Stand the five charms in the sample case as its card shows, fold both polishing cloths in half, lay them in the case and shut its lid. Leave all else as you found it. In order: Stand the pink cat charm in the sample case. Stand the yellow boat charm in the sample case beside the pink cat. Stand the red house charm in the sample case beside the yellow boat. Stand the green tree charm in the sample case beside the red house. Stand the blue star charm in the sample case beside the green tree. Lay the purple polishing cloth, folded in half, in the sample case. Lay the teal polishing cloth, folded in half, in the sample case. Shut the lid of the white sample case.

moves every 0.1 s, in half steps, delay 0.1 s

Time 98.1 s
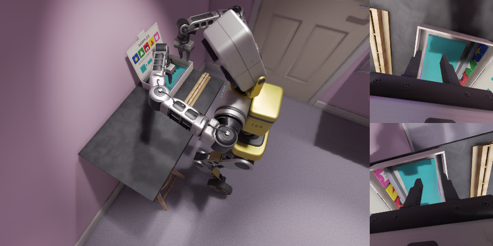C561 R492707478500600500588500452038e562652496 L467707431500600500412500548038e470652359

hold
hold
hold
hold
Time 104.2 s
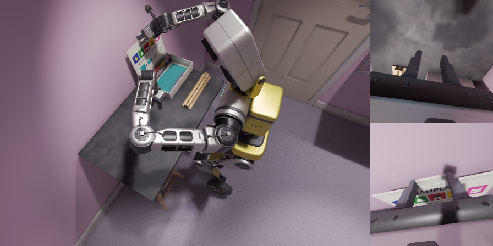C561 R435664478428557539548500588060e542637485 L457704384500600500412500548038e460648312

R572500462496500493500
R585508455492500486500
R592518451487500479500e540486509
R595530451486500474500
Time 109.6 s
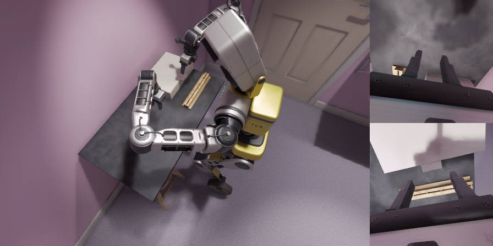C561 R494697446482598510547500588074e555641492 L457704384500600500412500548038e460648312

hold
hold
hold
R500500500
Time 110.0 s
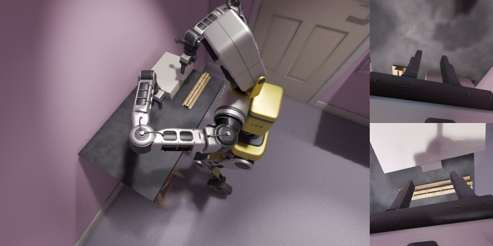C561 R494697446482598510547500588074e555641492 L457704384500600500412500548038e460648312

hold
hold
hold
hold
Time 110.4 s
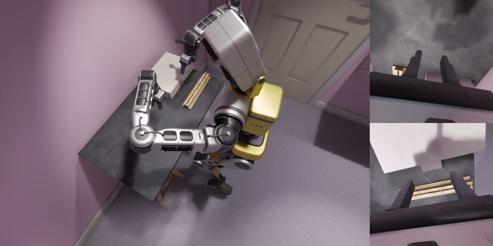C561 R494697446482598510547500588074e555641492 L457704384500600500412500548038e460648312

done
